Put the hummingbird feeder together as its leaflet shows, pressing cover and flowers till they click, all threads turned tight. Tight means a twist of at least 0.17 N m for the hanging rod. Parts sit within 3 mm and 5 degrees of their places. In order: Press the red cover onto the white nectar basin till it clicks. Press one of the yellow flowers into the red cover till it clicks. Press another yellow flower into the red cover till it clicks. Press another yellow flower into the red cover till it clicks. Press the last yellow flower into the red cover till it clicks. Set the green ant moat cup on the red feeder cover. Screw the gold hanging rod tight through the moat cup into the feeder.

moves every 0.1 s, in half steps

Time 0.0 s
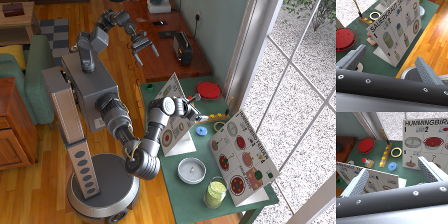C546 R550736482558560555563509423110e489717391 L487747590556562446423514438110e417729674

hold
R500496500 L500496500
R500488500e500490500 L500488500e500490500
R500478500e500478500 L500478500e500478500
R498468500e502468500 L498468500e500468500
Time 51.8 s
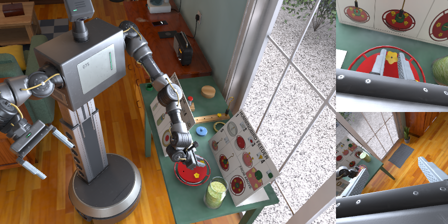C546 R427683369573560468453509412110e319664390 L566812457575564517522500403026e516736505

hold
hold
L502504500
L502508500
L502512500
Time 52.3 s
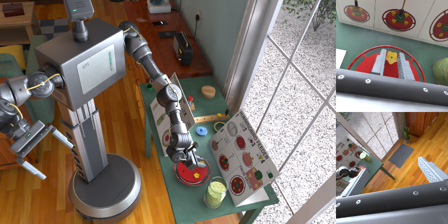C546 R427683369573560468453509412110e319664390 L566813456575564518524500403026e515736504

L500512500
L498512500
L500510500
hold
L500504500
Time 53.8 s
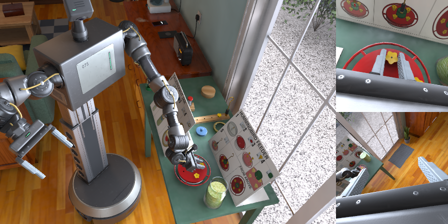C546 R426683369573560467454509412110e319664390 L566817456576563517523499403026e512738503

L500496500
L500492500
hold
hold
L500496500
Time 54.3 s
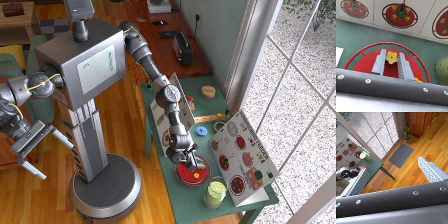C546 R427683369573560468453509412110e319664390 L566816456575564517523499403026e513738504

hold
hold
hold
L500504502
L498506502500500500512
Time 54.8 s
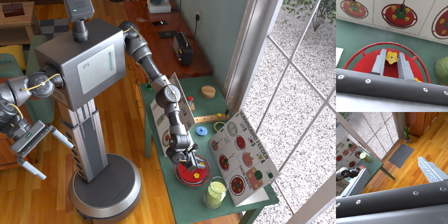C546 R427683369573560468453509412110e319664390 L566817456575564517523499403026e513737504

hold
hold
L500500500
hold
hold
L496482499
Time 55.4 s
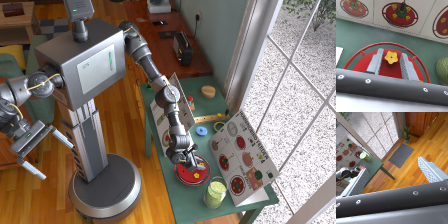C546 R427683369573560468453509412110e319664390 L566817456575564517523500403038e513738504

L494458499
L512428498500506500500e542470516
L535410499500514500500
L560398506500522502500
L577394514500530502500
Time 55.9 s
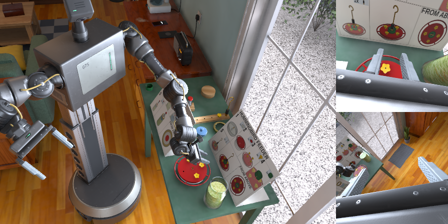C546 R427684369573560468454509412110e319664390 L571799456576565510513499401038e525730511

L588398528500538502500
L587410545500546502500
L581424565501554504500
L570438581501558504500
L546462601500560502500
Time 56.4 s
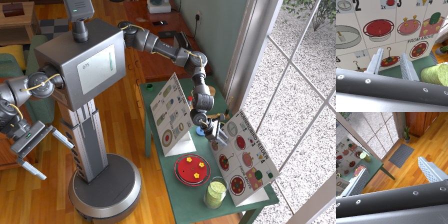C546 R427684369573560468454509412110e319664390 L593777469572566479472500404038e549709545

L523484618500560500500
L500502627498558500500
L486516628496552499500
L484530626496544499500
L488540625498536498500
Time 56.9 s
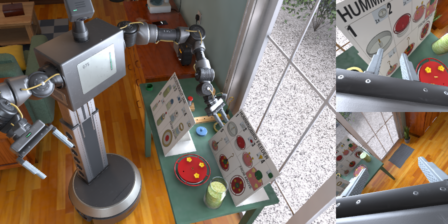C546 R427683369573560468454509412110e319664390 L593778501555566448431500427038e547702593

L495550620498526498500
L503560622498518498500
L512566616498510498500
L518572615
L525576609500496500500
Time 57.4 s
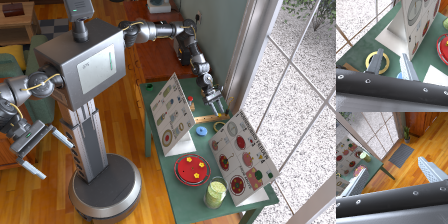C546 R427683369573560468454509412110e319664390 L595794531548564440422500438038e537706612

L529578606500492500500
L528574592500490500500
L525564579500490500500e496534491
L518546555500492500500e499526488
L509526535500494500500
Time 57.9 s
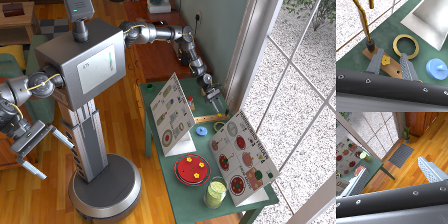C546 R427683369573560468453509412110e319664390 L601811554551564443426499433038e535714612

L503512516
hold
hold
hold
L507512492
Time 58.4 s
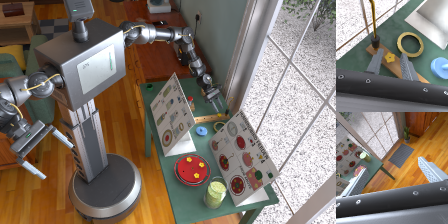C546 R427683369573560468453509412110e319664390 L602812556552564444427500431038e535715612

L510526488
L509538486
L508540490
L503534495
L500524500
